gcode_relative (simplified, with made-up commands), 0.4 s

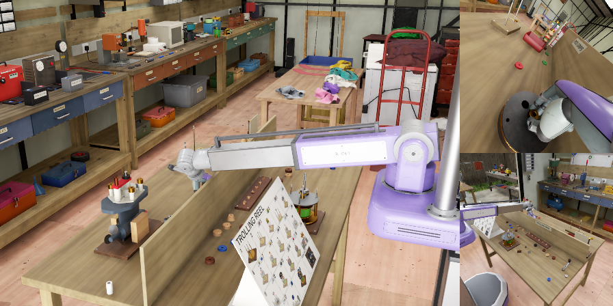R 785 -98 47, 0 1 -100, -19 -98 -1, 12, tips 15 34 121, 23 62 122, 5 61 122, -8 29 70, -16 30 60. Base. Camera 76 1493 907, 33 -87 -36, -94 -35 0

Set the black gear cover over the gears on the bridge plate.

G91 G1 X-0.3 Y-22.0 Z71.9 A0.0 B0.0 C0.0 S0.0
M100 (ring) 0.2 -0.1 -3.6
M100 (little) -0.8 0.2 -1.4
